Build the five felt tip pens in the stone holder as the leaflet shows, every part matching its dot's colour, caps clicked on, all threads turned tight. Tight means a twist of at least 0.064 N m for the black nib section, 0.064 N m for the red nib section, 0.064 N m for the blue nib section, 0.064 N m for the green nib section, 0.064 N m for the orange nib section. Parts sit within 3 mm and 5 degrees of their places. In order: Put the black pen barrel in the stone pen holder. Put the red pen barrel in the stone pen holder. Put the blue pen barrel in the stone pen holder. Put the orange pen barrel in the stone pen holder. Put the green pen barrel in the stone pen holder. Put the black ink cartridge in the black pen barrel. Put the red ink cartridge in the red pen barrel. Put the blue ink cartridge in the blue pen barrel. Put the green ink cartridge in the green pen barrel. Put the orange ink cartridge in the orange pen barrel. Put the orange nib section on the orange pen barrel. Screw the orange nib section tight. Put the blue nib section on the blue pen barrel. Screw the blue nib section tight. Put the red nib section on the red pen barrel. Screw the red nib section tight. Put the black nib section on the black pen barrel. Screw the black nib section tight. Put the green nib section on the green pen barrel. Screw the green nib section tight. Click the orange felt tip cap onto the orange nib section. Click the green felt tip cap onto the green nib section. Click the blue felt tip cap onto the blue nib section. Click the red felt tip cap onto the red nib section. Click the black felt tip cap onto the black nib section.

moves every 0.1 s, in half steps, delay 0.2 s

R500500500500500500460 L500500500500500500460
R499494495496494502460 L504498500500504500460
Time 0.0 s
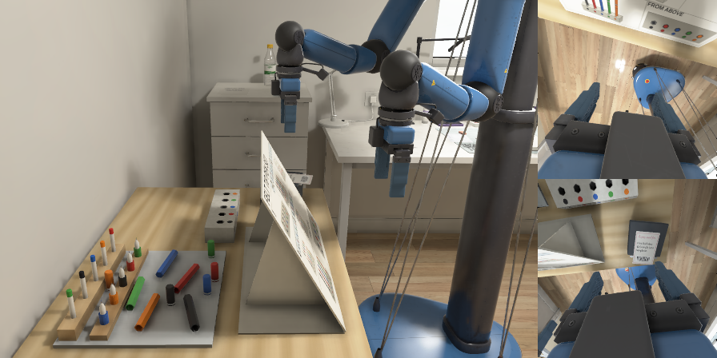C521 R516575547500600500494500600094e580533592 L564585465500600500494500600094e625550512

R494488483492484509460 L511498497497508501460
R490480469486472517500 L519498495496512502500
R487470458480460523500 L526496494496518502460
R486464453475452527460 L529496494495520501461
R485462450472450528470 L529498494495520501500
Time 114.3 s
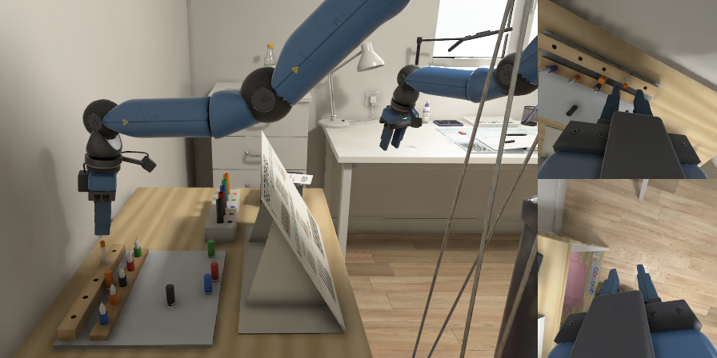C521 R597601588490595530590495544034e640532501 L417609459488599496473500596028e502536451

hold
hold
L500512500
L500524500
L500526500
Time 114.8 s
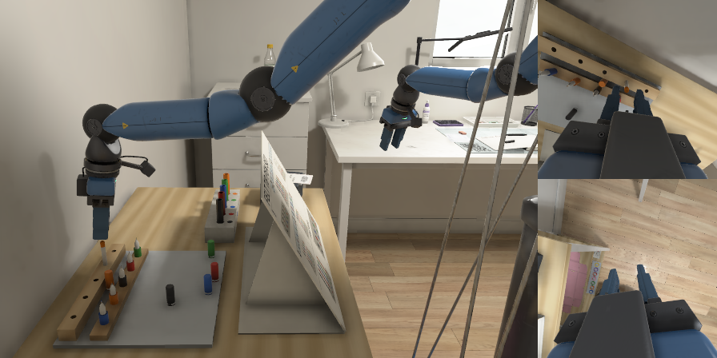C521 R597601588490595530590495544034e640532501 L416611458487599496473500596028e502535450

L500522500
hold
L503502499
hold
L500498500500500500472
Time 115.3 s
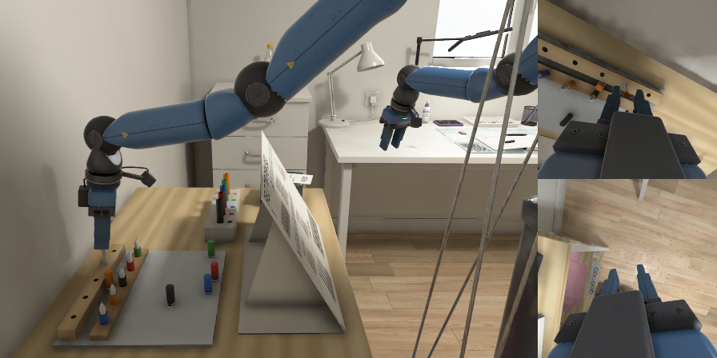C521 R597601588490595530590495544034e640532501 L416616458487599496473500596028e500534451

hold
L500500500
hold
hold
hold
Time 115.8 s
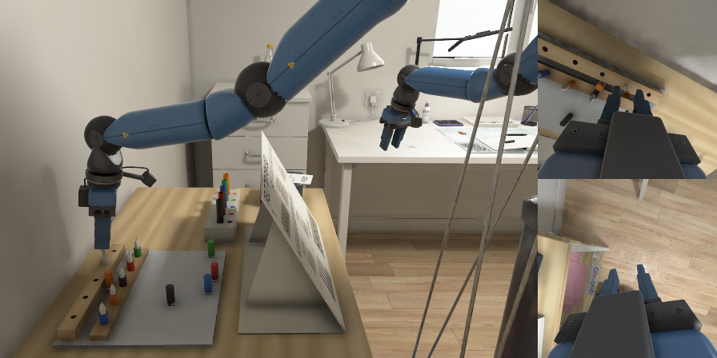C521 R597601588490595530590495544034e640532501 L416616458487599496473500596013e500534451

hold
hold
L500496500
L500480500
L500464500
L503456504
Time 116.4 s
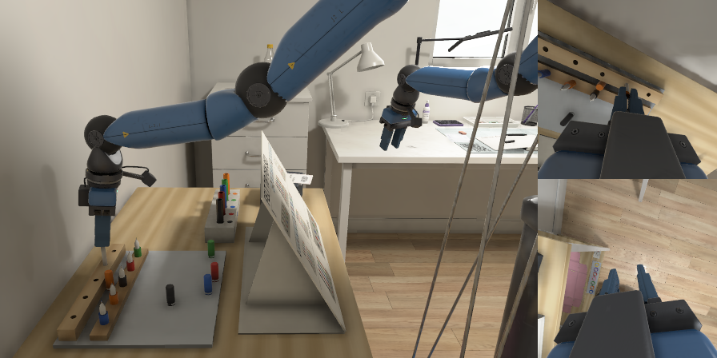C521 R597601588490595530590495544034e640532501 L416614458487599496473500596008e501535450

L507456513
L517462538500502500500
L531468563498506499500
L542474581498508499500
L548478591498508499500
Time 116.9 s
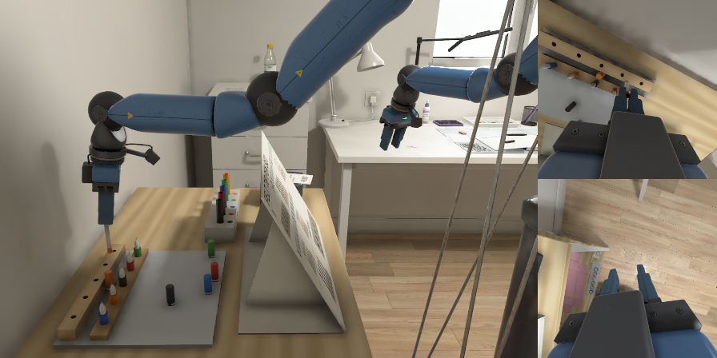C521 R597601588490595530590495543034e640532501 L419604464486599496475500597008e505538452

L554480594501508498500
L554478594503508499500
L553478591503508499500
L553478591503508499500
L556480593503508499500
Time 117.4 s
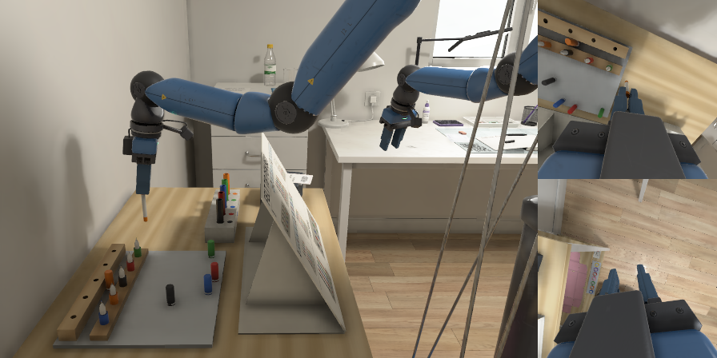C521 R597601588490595530590495543034e640532501 L433597489486599497482500598008e515544461

L556480593503510499500
L557482591504510497500
L557484591502508496500
L558484589501508498500
L558484589501508498500
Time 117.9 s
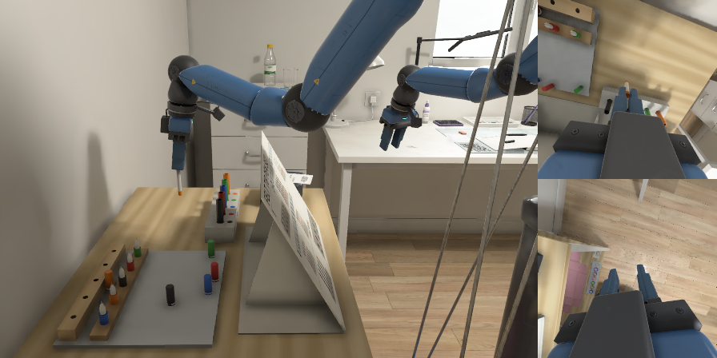C521 R597601588490595530590495543034e640532501 L450592518487599500491499600008e522545472

L557484591500508500500
L557484591500506500500
L558486585499506502500
L553488578499506502500
L540502558499504502500
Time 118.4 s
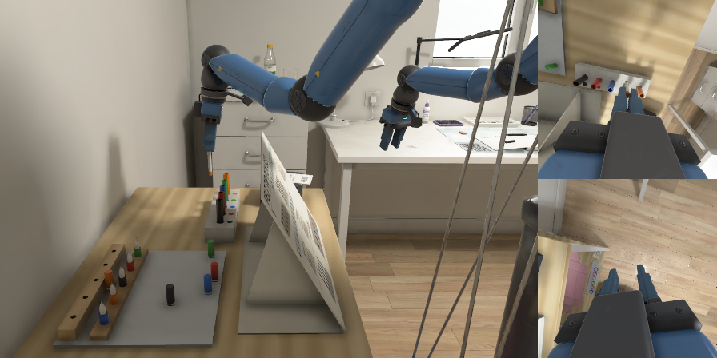C521 R597601588490595530590495543034e640532501 L467587542487599500498499600008e527542483

L523510534
L511508514
hold
hold
hold
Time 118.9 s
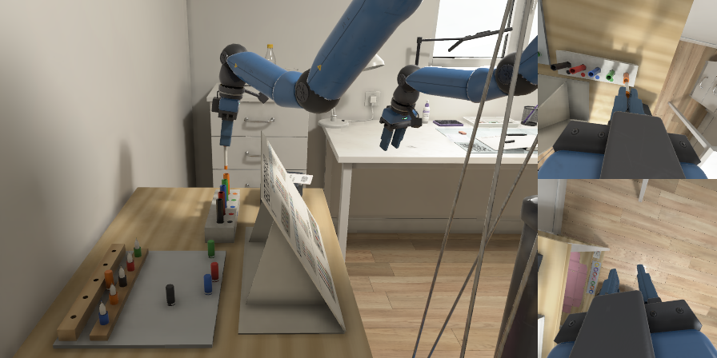C521 R597601588490595530590495544034e640532501 L473589552486599500500500600008e529540488

L503508499
L503518499
L503520499
L501522498
L501530498
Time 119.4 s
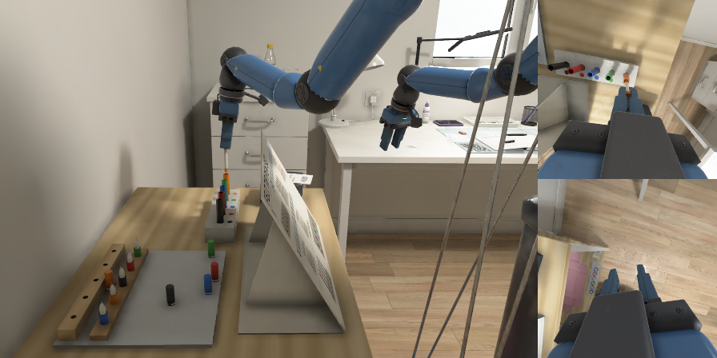C521 R597601588490595530590495544034e640532501 L473592551486599500500500600008e529540488

L500540500
L500550500
L500556500
L501550498
L501538498500500500520
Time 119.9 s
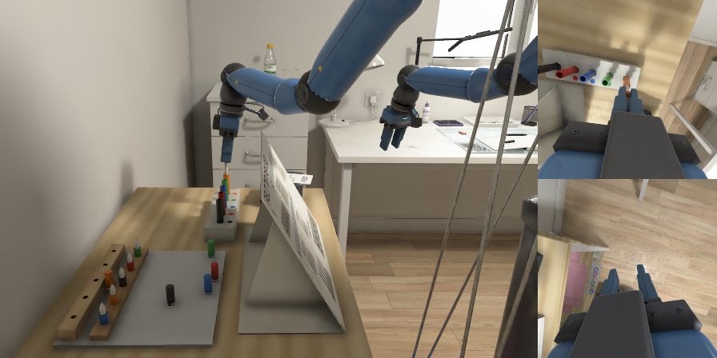C521 R597601588490595530590495544034e640532501 L473604551486599500500500600008e529541488

L500522500
hold
hold
L501498498
hold
